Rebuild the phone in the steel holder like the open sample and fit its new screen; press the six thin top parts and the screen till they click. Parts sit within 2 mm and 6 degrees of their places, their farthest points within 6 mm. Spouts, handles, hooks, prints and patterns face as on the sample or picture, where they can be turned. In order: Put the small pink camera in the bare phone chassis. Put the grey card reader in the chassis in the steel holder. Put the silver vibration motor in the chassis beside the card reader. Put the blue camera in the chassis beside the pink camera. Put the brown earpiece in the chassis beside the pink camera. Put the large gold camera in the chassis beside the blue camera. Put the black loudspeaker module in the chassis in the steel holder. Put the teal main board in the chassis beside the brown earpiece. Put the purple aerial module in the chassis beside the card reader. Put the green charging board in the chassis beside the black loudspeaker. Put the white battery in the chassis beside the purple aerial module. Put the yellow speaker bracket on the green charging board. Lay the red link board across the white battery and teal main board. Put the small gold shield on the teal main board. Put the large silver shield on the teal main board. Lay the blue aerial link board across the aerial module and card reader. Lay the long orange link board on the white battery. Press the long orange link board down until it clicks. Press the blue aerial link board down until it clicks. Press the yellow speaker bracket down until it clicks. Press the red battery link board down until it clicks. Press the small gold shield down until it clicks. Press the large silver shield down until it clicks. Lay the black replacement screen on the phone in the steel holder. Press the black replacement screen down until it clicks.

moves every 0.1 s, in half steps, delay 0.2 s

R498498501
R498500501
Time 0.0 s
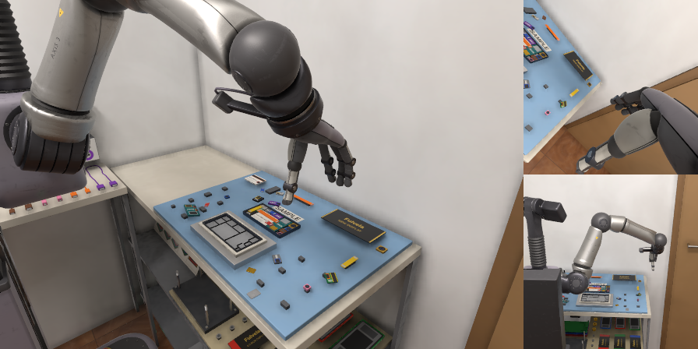C524 R518553353500600500576500565080t513490603i518589604m503590605r489590602e448483379

Re503494497
Re506488495
Re508478494
Re511472491
R498500501e512468490
Re514464489
Re517462486
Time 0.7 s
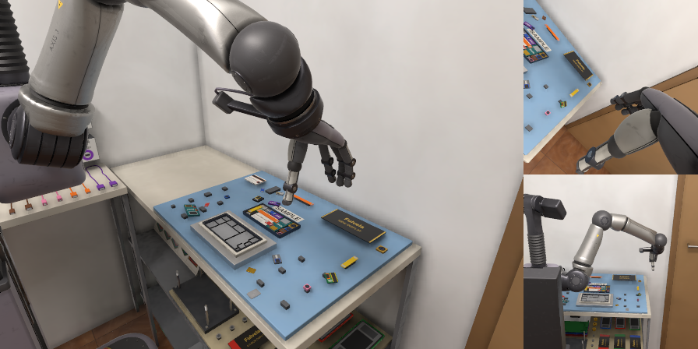C524 R518553353500600500576500565080t513490603i518589604m503590605r489590602e449480378

Re517460486
Re517460483
Re517462483
Re516466484
R498498501e513472487
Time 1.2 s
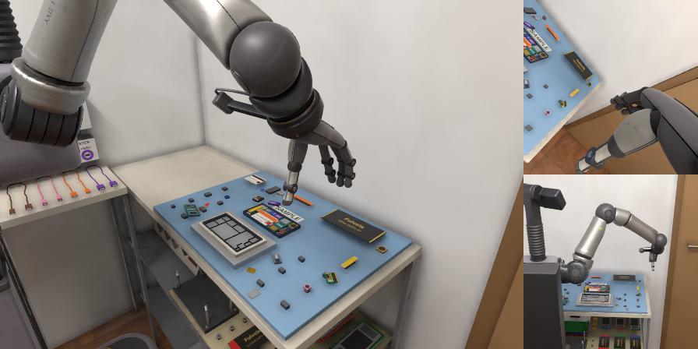C524 R518553353500600500576500565080t513490603i518589604m503590605r489590602e452472375

R498496501e509478490
Re508484491
hold
hold
hold
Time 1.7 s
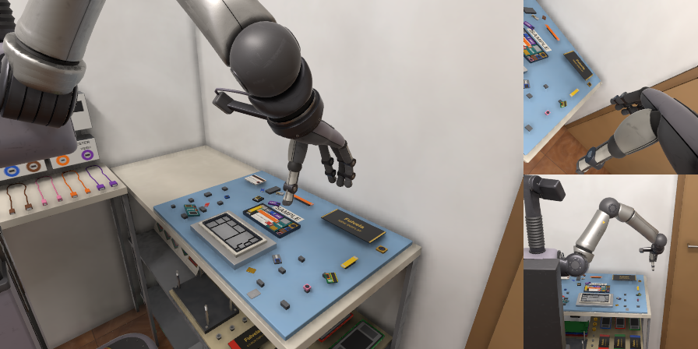C524 R518553353500600500576500565080t513490603i518589604m503590605r489590602e454467373

hold
B502499500
B511495497
B524488494
B534484492
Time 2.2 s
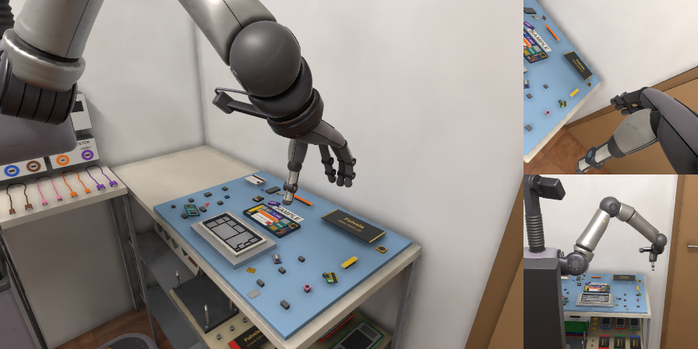C524 R519553353500600500576500565080t513490603i518589604m503590605r489590602e455466372

B535483492
B527487493
B512494497
hold
hold
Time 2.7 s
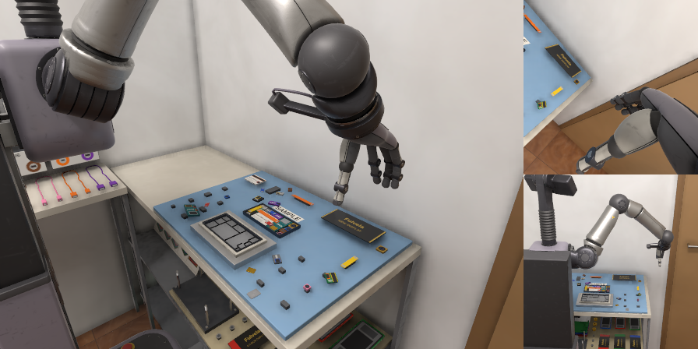C524 R536554354499600500578501563080t513490603i518589604m503590605r489590602e471466374

hold
hold
hold
hold
hold
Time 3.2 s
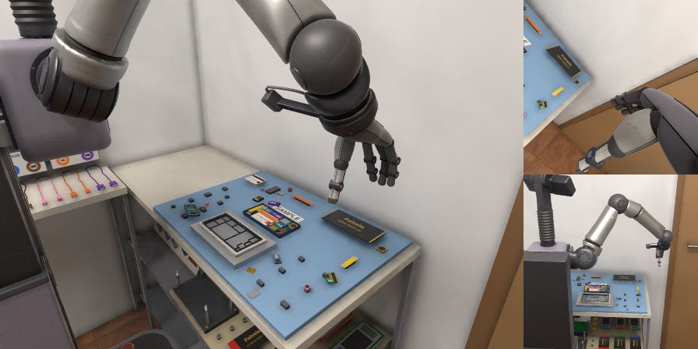C524 R534553353500600500578500563080t513490603i518589604m503590605r489590602e471466374

hold
Ri499500500m500494500r500499500
Ri497500500m500472495r500483501
Ri496500500m501453477r501456489
Ri496500500m502456463r502447464
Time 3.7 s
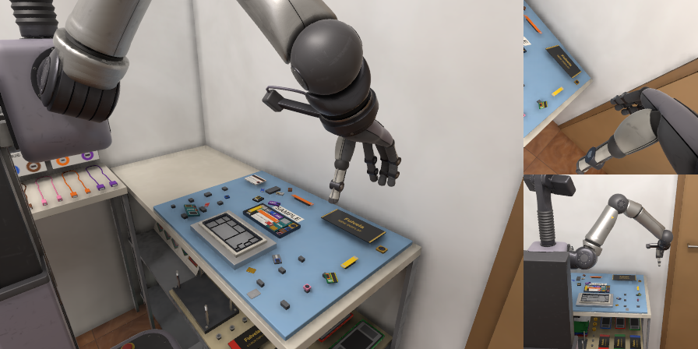C524 R534553354500600500578500563080t513490603i517589604m503586605r489589602e471466374

Rm502475466r502463455
Rm501492480r501486465
Rm500498493
Rm500499495r500500495
Rt500504501i500496501
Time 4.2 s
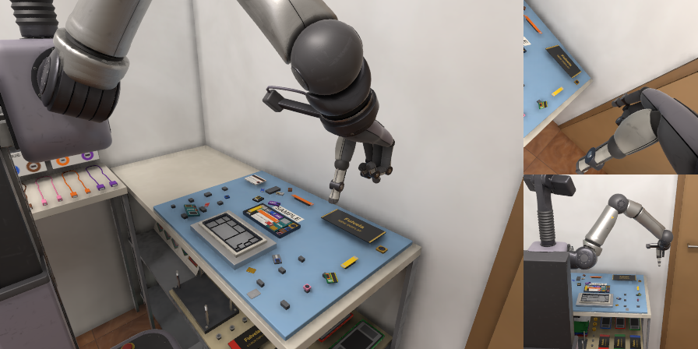C524 R534553354500600500578500563060t513489603i513588604m505537566r491534559e471466374

R497502503t500509500i500490497
R495508507t500511496i500488492r500500499e509506511
R492520512t500513490i500490489e515510518
R488534520500498500500t500512487i500491488
R483552527t500511490i500490493
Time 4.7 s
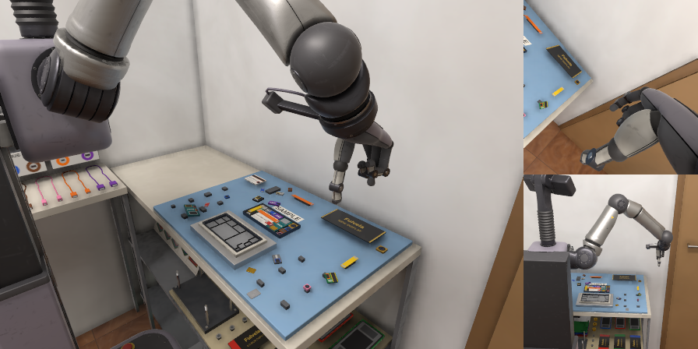C524 R534554354500600500578500563043t513500602i513574601m505536563r491534556e471466375

R480568532t501511494i501490496
R478582534500498500500t501511498i501491499
R477594535t501505499i501495500
R477604535500498500500t500502500i500496500e528536459
R475610536500498500500e530544452
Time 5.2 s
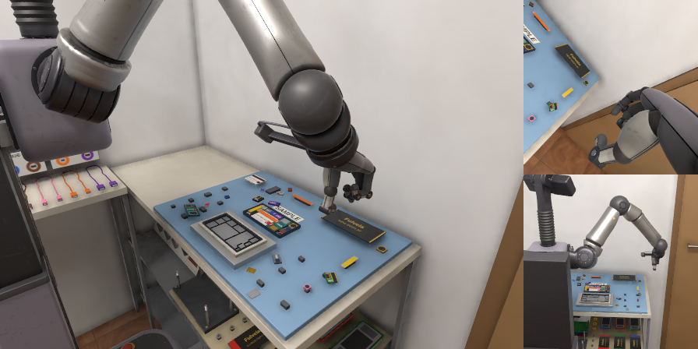C524 R531567359500600500577500564019t514517591i514561591m505536563r491534555e474469375

R477612535500496500500t500501500i500499500e533554446
R475614536t500502500e535562448
R477612535t500505499i501493498m500500499r500500499e535570448
R475608536500498500500t500502500i500500501m501500500r501500500e533574452
R477602535i500501500m501500500e530576457
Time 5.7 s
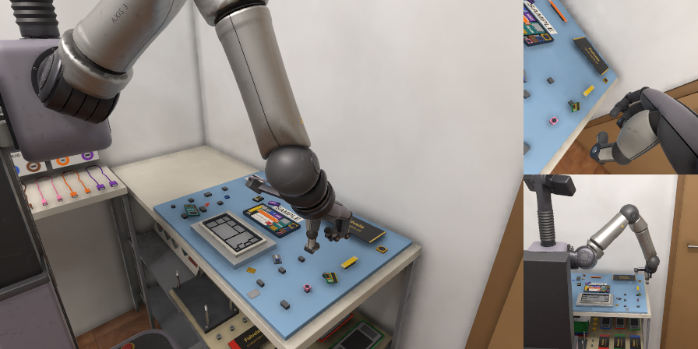C524 R526590367500600500576500565015t514519591i514558591m505536562r491534555e481478366

R478594534500498500500m500500501r500500501e527574467
R480582529e522568474
R482568522499498498500e517558480
R487550516499498498500e512546483
R492534509
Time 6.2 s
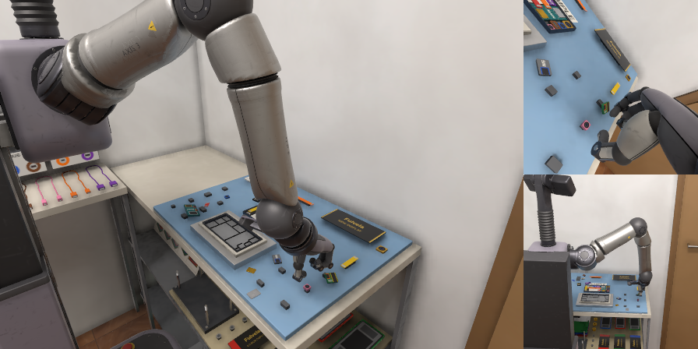C524 R522610373499600500575500566014t514521591i514558591m505536563r492534556e487494358

R497518505
hold
hold
hold
hold
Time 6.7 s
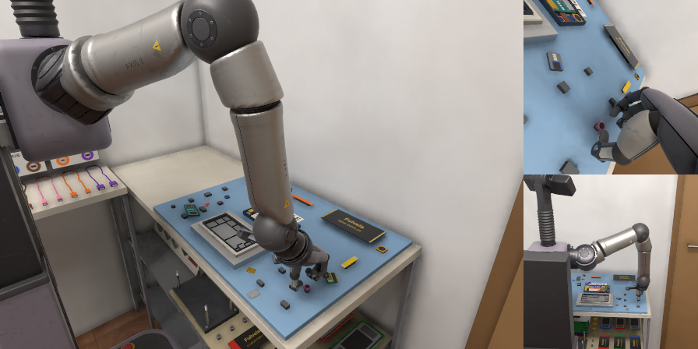C524 R521616375500600500574500567014t514521591i514558591m505536563r492534556e489500356

hold
R497498503
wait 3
R500500503500502500500
R500502503500506500500
R501506502
R501510502500506500500
R501514502500504500500
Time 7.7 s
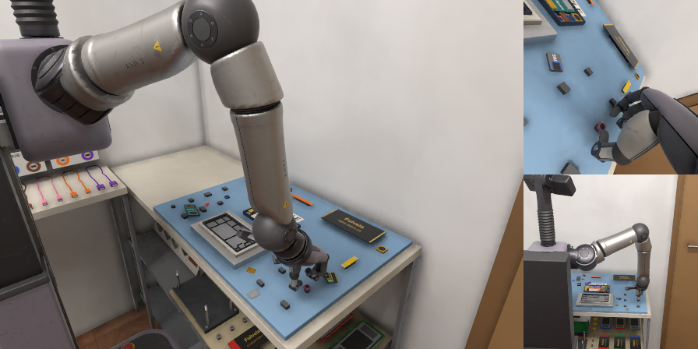C524 R521616375500600500575500566014t514521591i514558591m505536563r492534556e489500356

R500514503
R498512501
hold
hold
R498500501
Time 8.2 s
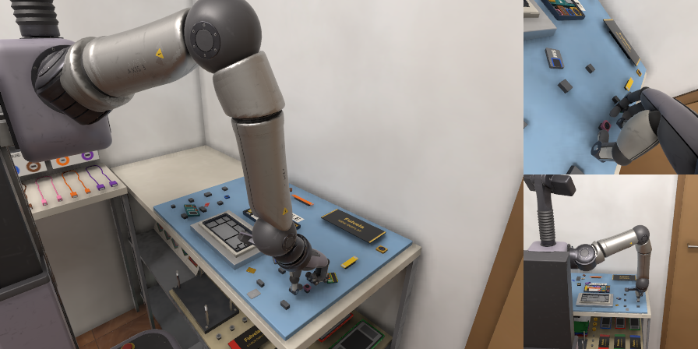C524 R521619375500600500577500564014t514521591i514558591m505536563r492534556e489503355

hold
hold
Rt501505500i501495500
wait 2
Ri500495500
Rt500501500
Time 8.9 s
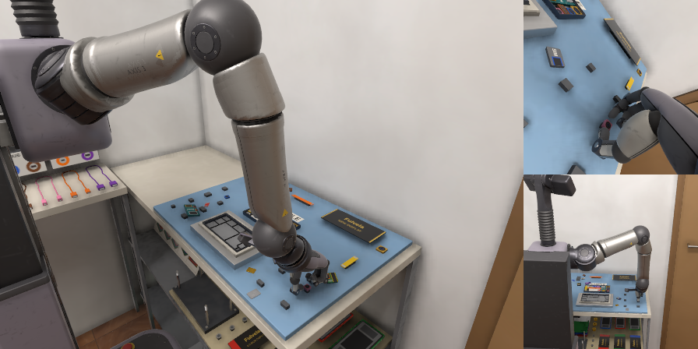C524 R521619375500600500577500564008t514524591i515554591m505536563r492534556e490503355

Rt500501500i500495500
Rt500502500i501495500
Rt500503500i501495500
Rt500503500i501495500
Rt500500499i500499499
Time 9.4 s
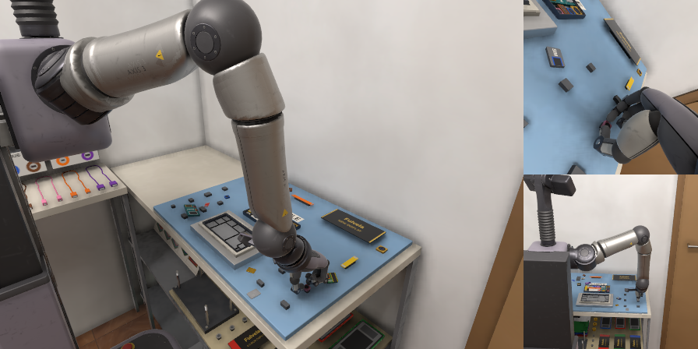C524 R521619375500600500577500564002t515527591i516548592m505536563r492534556e490503355

Rt500503498i500497498m500500499r500500499
Rt501506496i501495496m500500497r500500497
R498490501
R498474501t501508497i501493497m500500497
R495464504m500500497r500500498
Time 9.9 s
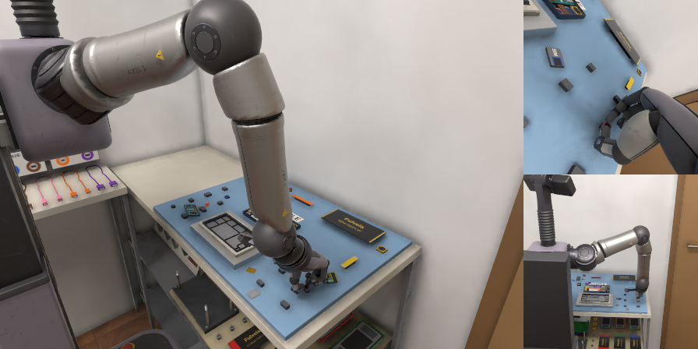C524 R521619375500600500577500564002t515527591i516547592m505536561r492534554e490503355

R489462509498500501500r500500498
R472468523497500505500m500500497r500500498
R448478543495500509500
R422486565492502515500m500500497r500500498
R397492583488502517500
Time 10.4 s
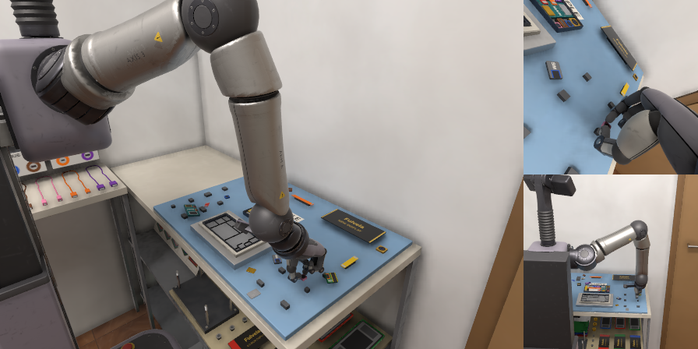C524 R519613377498600499577502564002t515527591i515547592m505537557r492534551e489497358

R384496591487502519500
R376500595487500521500m500501498r500501498
R384502589488500520500
R399504576490500516500
R425506554492500512500
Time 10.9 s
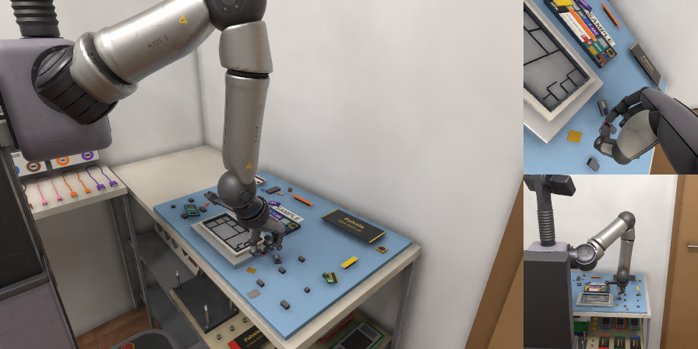C524 R498612394486599492576516562002t515527591i515547592m505537554r492534549e491492378

R453508534i502493495r500501499
R476506518498500504500
hold
hold
hold
